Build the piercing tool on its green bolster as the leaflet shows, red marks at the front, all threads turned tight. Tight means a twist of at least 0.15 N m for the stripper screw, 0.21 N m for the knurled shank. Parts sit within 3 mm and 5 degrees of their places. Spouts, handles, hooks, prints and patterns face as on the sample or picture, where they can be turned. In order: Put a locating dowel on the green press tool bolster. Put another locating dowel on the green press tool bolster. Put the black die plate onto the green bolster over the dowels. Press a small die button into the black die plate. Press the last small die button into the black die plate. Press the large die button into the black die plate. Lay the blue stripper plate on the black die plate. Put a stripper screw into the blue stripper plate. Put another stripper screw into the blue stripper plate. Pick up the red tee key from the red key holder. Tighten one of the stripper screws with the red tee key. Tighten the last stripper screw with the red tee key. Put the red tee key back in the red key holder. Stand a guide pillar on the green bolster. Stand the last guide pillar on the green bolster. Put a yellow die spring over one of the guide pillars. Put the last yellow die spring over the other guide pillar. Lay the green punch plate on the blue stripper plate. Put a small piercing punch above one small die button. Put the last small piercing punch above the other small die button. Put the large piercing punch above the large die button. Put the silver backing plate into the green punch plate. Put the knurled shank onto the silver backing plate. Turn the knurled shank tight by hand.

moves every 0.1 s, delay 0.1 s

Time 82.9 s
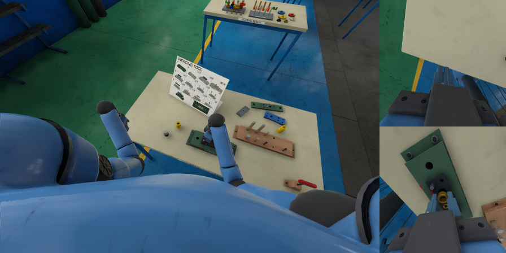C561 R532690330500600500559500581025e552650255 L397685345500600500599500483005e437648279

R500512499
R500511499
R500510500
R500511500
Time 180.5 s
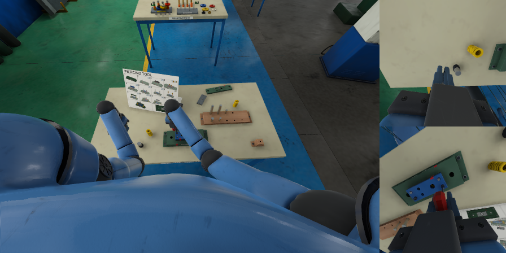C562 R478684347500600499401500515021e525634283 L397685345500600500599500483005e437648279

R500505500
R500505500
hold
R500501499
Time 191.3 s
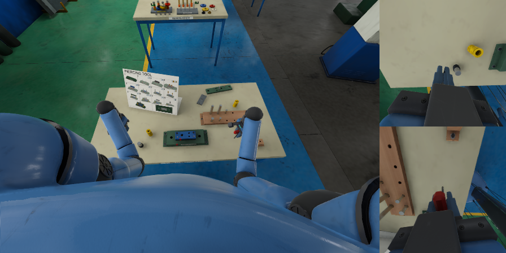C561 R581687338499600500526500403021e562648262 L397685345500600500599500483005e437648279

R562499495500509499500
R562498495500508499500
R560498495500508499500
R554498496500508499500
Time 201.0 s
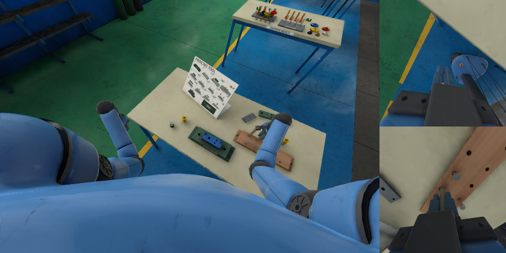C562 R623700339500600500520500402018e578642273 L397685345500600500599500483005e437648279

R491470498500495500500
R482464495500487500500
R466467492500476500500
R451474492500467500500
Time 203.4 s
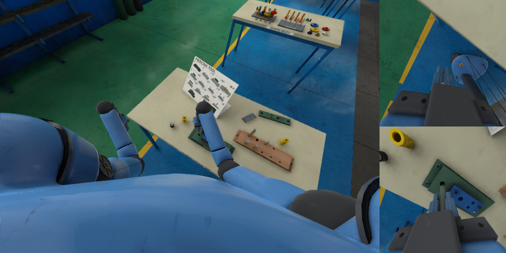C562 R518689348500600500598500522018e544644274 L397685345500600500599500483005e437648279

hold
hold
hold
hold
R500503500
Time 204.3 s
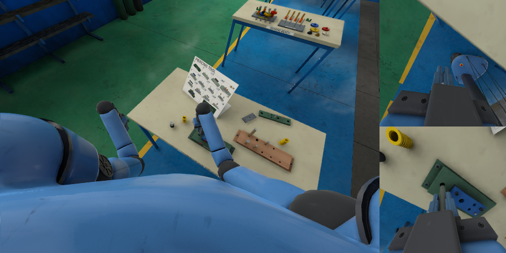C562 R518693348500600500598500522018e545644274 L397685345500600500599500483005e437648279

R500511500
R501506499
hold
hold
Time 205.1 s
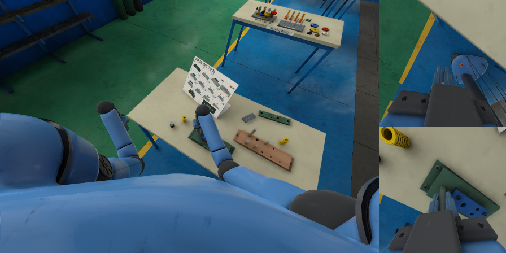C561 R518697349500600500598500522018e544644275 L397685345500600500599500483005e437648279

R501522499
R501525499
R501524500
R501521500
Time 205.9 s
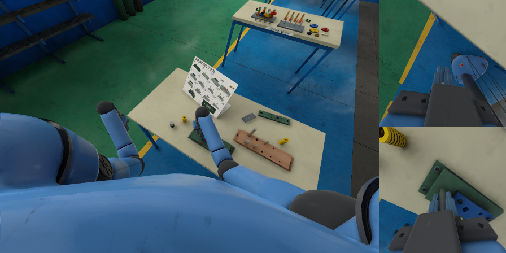C561 R518702350500600500598500522018e544644276 L397685346500600500599500483005e437648280

hold
R501517499
R501519499
hold
hold
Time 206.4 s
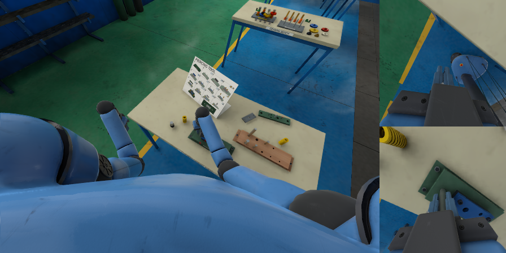C561 R518702351500600501598500521018e544644276 L397685346500600500599500483005e437648281

hold
R500512498
R500506498
R500502498
R500499498
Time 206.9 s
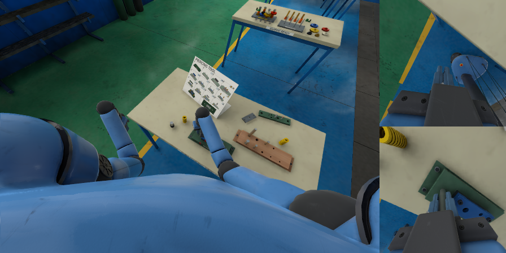C561 R518702350500600501598500521018e545644274 L397685345500600500599500483005e437648279

R500498498
R500497498
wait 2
R500498498499500500510
R500500498499500500508
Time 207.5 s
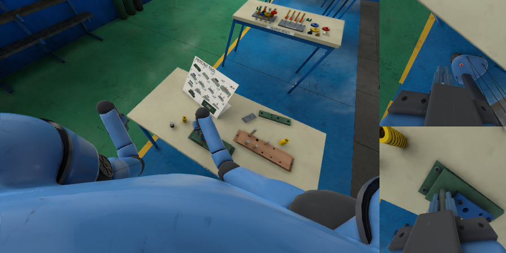C562 R518702349500600501598500521018e545644273 L397685345500600500599500483005e437648278

hold
hold
hold
hold
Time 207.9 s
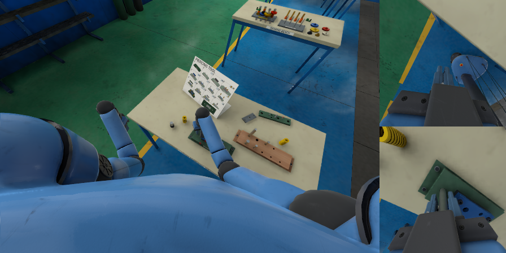C561 R518702349500600500598500522026e545644273 L397685345500600500599500483005e437648279

hold
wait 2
R500494500
R500486500
R500477500
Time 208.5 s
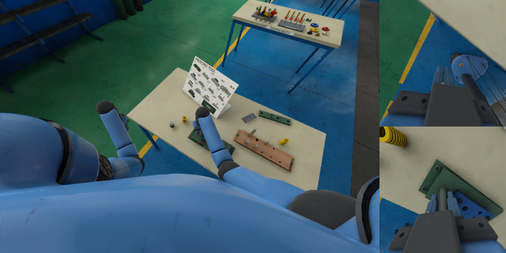C562 R518700349500600500598500521026e545644273 L397685345500600500599500483005e437648279

R500469500
R500464500
R500465503
R501472518500499500500
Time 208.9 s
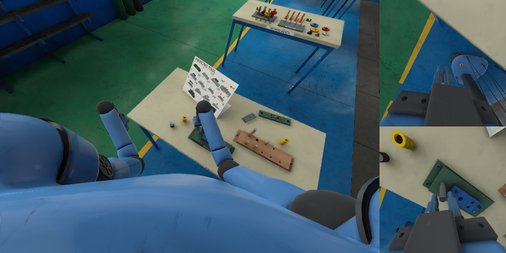C561 R518686349500600500598500521026e544644275 L397685345500600500599500483005e437648279

R502480532500498500500
R502490532
R501497523500499500500
R501500511
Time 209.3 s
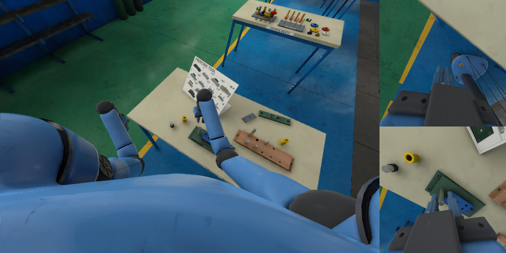C562 R519679360500600500597500523026e542638285 L397685345500600500599500483005e437648279

hold
hold
hold
hold
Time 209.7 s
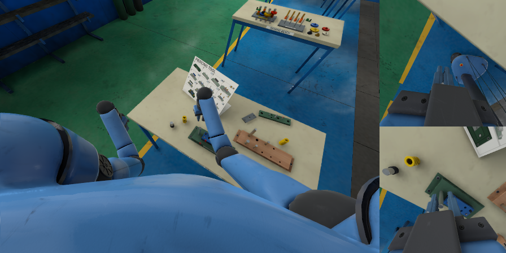C561 R519679362500600500597500524026e542637288 L397685345500600500599500483005e437648279

hold
R499501501
hold
hold
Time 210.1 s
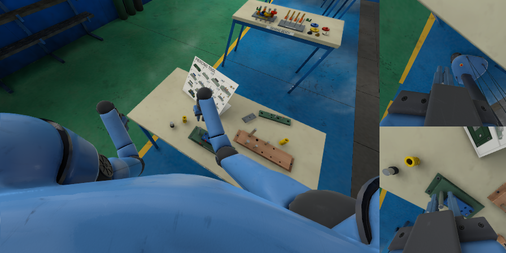C562 R519679362500600500597500524026e542637287 L397685345500600500599500483005e437648279

hold
B500498499
B499490495
B498479490
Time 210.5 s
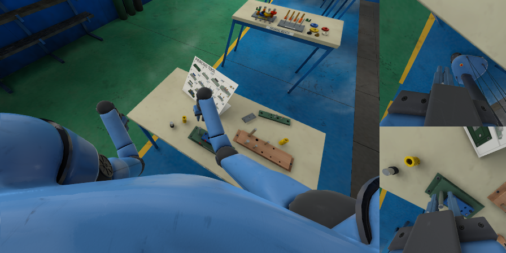C561 R519679362500600500597500524026e542637288 L398685345500600500599500483005e437648279

B497468485
B496458481
B495451477
B494446474
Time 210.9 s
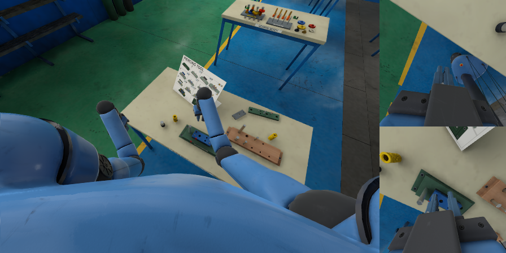C562 R519679362500600500597500524026e540637288 L398685345500600500599500483005e435648279

B494444473
B494443473
B494445474
B494449475
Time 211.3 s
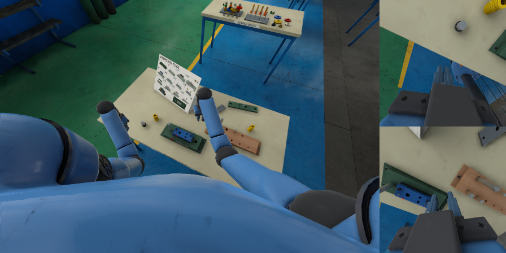C562 R518679362500600500597500524026e538637288 L397685345500600500599500483005e433648279

B495455478
B496462481
B497471486
B498481491
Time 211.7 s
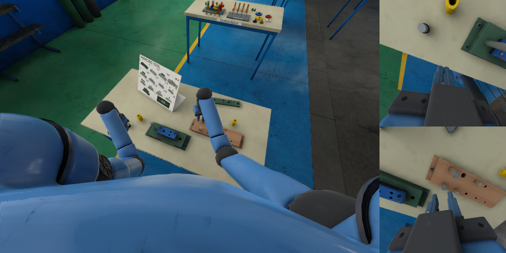C561 R518679362499600500597500524026e538637288 L396684345499600500599501483005e433648279

hold
hold
hold
hold
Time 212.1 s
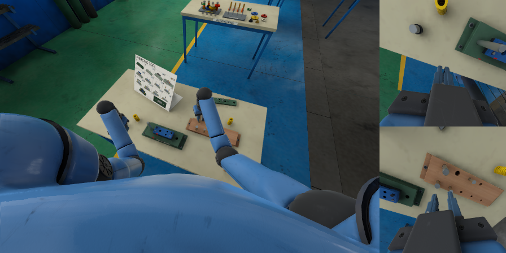C561 R518679362500600500597500524026e542637287 L397685345500600500599500483005e437648279

hold
hold
R504501505500500500512 B500500500
R504503512500499500500
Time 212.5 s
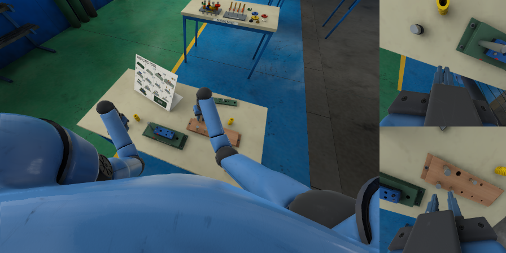C561 R518679363500600500597500524026e541637287 L397685345500600500599500483005e436648279

R504506522
R505508529500498500500
R506506525
R506504517
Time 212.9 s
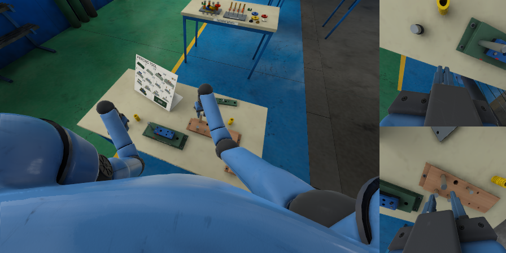C562 R521682372500600500597500526038e542632294 L397685345500600500599500483005e438648279

R504502507
hold
hold
R499499500
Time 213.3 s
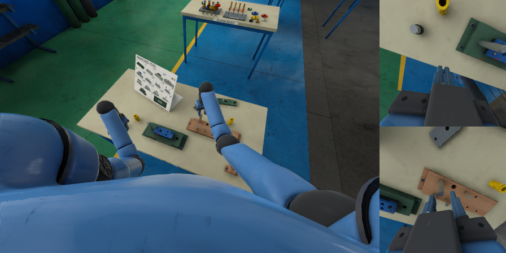C561 R522683376500600500597500526038e541629298 L397685345500600500599500483005e436648279

hold
hold
hold
hold
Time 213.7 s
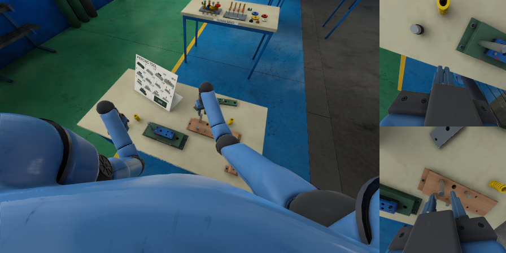C562 R522683376500600500597500526038e542629298 L397685345500600500599500483005e437648279

hold
hold
R500499499
R500499499
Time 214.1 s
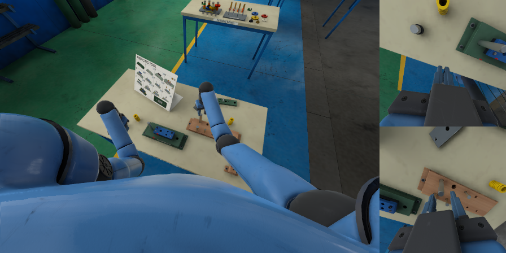C561 R522683376500600500597500526038e542629298 L397685345500600500599500483005e437648279

hold
hold
R498504500
R495510501
R496519501
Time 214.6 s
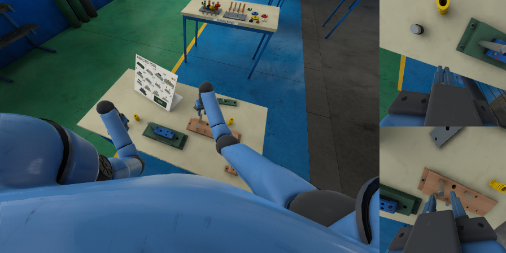C562 R522684375500600500597500526038e542629298 L397685345500600500599500483005e437648279

R499527501
R500531500
R500529500
R500522500
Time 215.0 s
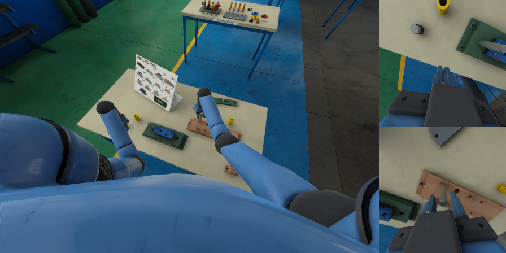C561 R521695376500600500597500526038e541628299 L397685345500600500599500483005e437648279

R500514500500500500471
R500507500
R500503500
hold
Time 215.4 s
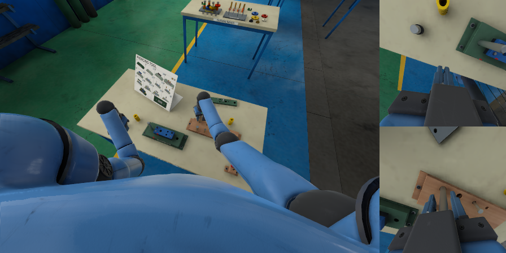C562 R521702376500600500597500526038e540626300 L397685345500600500599500483005e437648279

hold
hold
R500500499
hold
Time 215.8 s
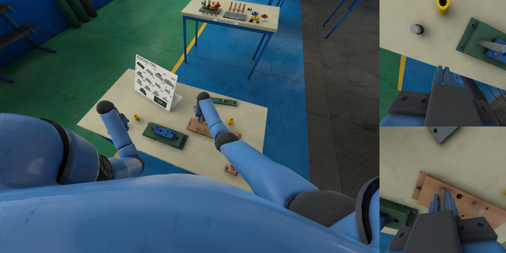C562 R521702376500600500597500526017e541626300 L397685345500600500599500483005e437648279

hold
R500496499
R501491499
R500485500
R499479499
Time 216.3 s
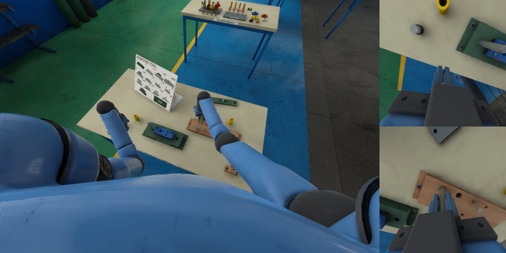C562 R521700375500600500597500526017e541627299 L397685345500600500599500483005e437648279

R494471494501499500500
R486466488500498500500
R473472478500497500500
R462481469500496500500
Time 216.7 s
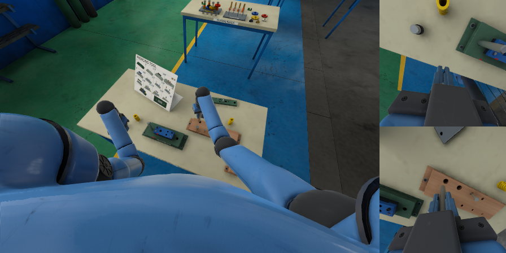C562 R516687372500600500596500528017e540630296 L397685345500600500599500483005e437648279

R457491463499496500500
R455497463499495500500
R455503463500495500500
R457506464500496501500
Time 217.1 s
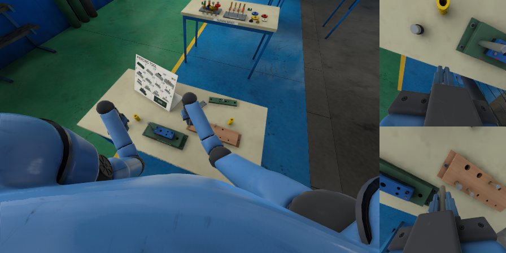C561 R498684357500600500594500535017e534635287 L397685345500600500599500483005e437648279

R460507466500496501500
R464507469500496500500
R474505478500497500500
R485503487
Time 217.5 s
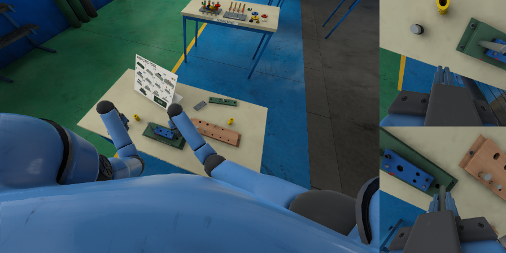C562 R481688342500600500592500540017e529638279 L397685345500600500599500483005e437648279

R493501494
hold
hold
hold
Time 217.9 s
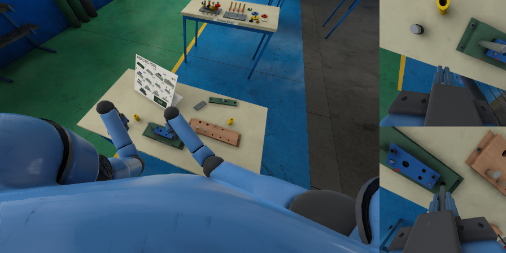C562 R478689340500600500591500541017e527638277 L397685345500600500599500483005e437648279

R500499500500499500500
hold
hold
hold
R500503500
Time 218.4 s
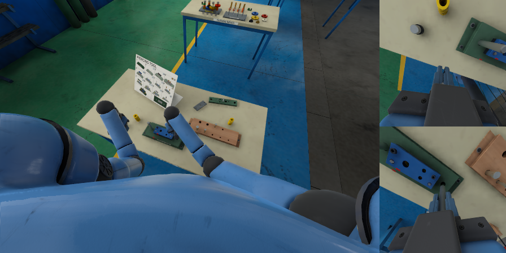C561 R478689340500600500591500541017e527638277 L397685345500600500599500483005e437648279

R501508500
R501512500
R500514500
R500514499
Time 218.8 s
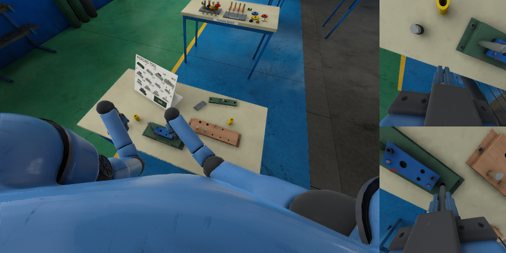C562 R478692340500600500591500541017e528638277 L397685345500600500599500483005e437648279

R500512499
R500507500
hold
hold
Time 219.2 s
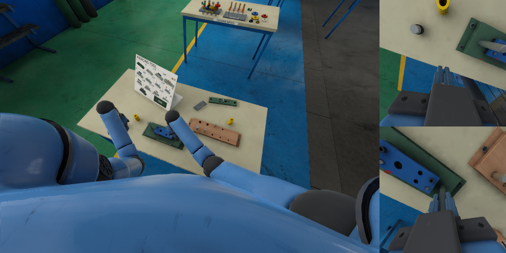C561 R478697340500600500591500541017e527638277 L397685345500600500599500483005e437648279

hold
R500507500
R500512500
R500518500
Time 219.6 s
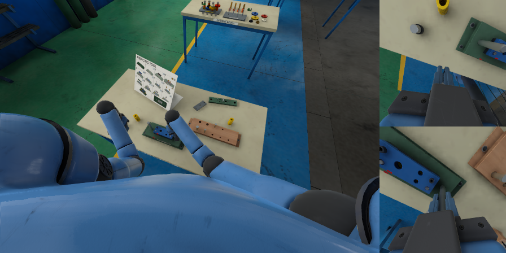C561 R478697341500600500591500541017e527638278 L397685345500600500599500483005e437648279

R500522499
R501524499
R501525498
R501524499
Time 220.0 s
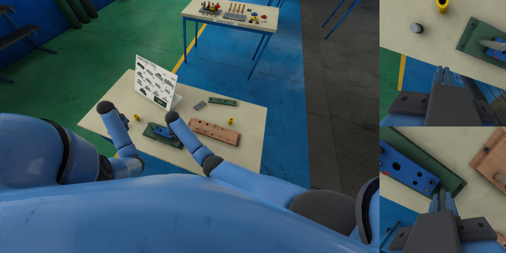C561 R477700342500600502591500541017e526638279 L397685346500600500599500483005e436648280

R501521498
hold
R501517498
R501517498
hold
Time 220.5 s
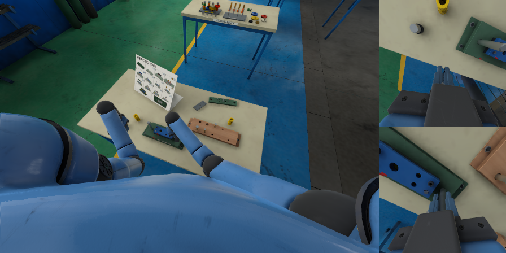C561 R477701342500600501591499541017e526638279 L397685345500600500599500483005e436648280

hold
R501518498
R501520498
hold
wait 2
